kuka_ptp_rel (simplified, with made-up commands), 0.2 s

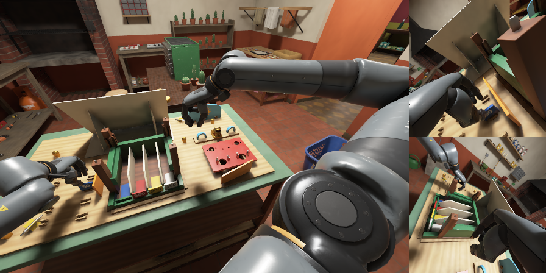R joints 90 118 -81 132 111 -49 -4, 485 -314 244, 4 -1 -100, 82 58 3, 13, tips 17 32 123, 25 62 125, 6 62 125, -13 41 66. L joints 63 55 -72 104 43 -51 55, 656 77 84, 10 -4 -99, -93 36 -11, 22, tips 17 -28 124, 25 -66 125, 6 -66 125, -13 -40 67. Torso joints 628. Base. Head -39 40. Camera 116 -54 553, 60 -49 -64, -64 -77 0

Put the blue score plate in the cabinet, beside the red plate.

R: PTP_REL {A1 -0.05, A2 -0.13, A3 -0.03, A4 -0.04, A5 -0.12, A6 0.05, A7 0.09}
R: GRIP(14.0)
L: PTP_REL {A1 -1.13, A2 -0.44, A3 -1.67, A4 -0.96, A5 -2.73, A6 2.34, A7 1.67}
L: GRIP(22.0)
